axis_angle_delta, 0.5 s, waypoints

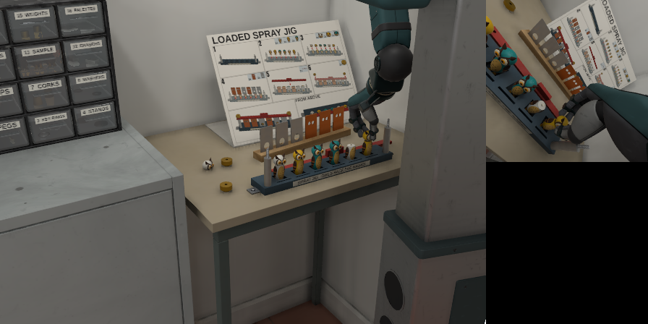R 372 -35 72, 9 -28 -96, 97 25 1, 18, tips 15 29 124, 24 61 125, 6 62 125. Base. Camera -722 516 551, 89 -20 -42, -23 -97 -2

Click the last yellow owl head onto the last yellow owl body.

position: 0.0 0.0 -0.6; rotation: 0.29 -0.66 -0.70 0.7; gripper: 0.3; thumb: 0.1 1.7 -0.5; index: -0.1 -0.9 -0.3; middle: -0.1 -0.7 -0.4
base: 0.0 0.0 0.0
